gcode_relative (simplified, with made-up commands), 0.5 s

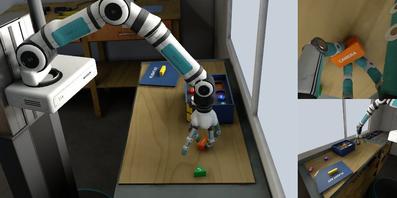R 644 154 841, 0 0 -100, 99 -15 0, 29, tips 0 -21 146, 102 -33 138, 13 19 146, -12 19 146, -106 -34 135. Base. Camera 927 -915 1708, -37 78 -52, 92 38 -8

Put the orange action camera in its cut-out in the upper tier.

G91 G1 X-0.4 Y7.3 Z44.4 A0.0 B0.0 C0.2 S14.0
M100 (index) -2.7 0.7 1.4
M100 (ring) -1.0 -0.5 0.6
M100 (little) 9.7 2.9 5.9
